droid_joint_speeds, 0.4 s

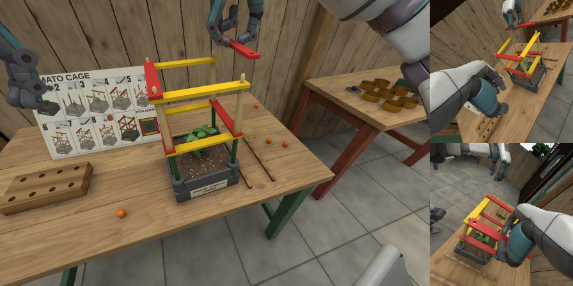R joints 128 70 -59 106 125 -90 -32, 605 -318 388, -2 4 -100, 20 98 3, 8, tips 24 37 133, 26 76 135, 9 56 79. L joints 138 52 -60 131 99 -84 39, 520 77 395, 0 0 -100, -71 70 0, 36, tips 21 -30 153, 34 -86 154, 9 -86 155. Torso joints 279. Base. Head -32 43. Camera 248 -44 493, 62 -39 -68, -53 -85 0

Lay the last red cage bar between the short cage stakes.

[0.00, -0.01, -0.02, 0.17, -0.01, 0.10, 0.12, 1.00, 0.000, 0.000, 0.000, 0.000, 0.000, 0.000, 0.000, 0.000, 0.000, -0.01, 0.00, 0.00, 0.00, 0.00, 0.00, 0.00, 0.70, 0.000, 0.000, 0.000, 0.000, 0.000, 0.000, 0.000, 0.000, 0.000, 0.003, 0.000, 0.000, 0.000, 0.00, 0.00]
